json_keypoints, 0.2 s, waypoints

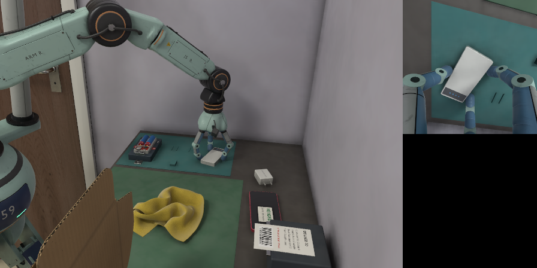R 397 487 15, 0 0 -100, -100 3 0, 65, tips 0 -43 147, 35 21 147, -33 20 147. Base. Camera 795 -449 556, -38 82 -42, 90 43 2
{"arm": {"points": [397.4, 487.7, 135.2, 439.7, 485.9, 15.1, 354.5, 488.6, 15.3], "thumb": [0.0, -42.5, 146.8], "index": [35.3, 20.6, 146.7], "middle": [-33.0, 19.5, 146.7]}, "base": [0.0, 0.0, 0.000]}

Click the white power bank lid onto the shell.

{"arm": {"points": [397.4, 487.7, 135.2, 432.1, 486.1, 15.1, 362.2, 488.3, 15.2], "thumb": [0.0, -32.5, 144.8], "index": [24.3, 14.6, 144.7], "middle": [-26.0, 14.5, 144.7]}}
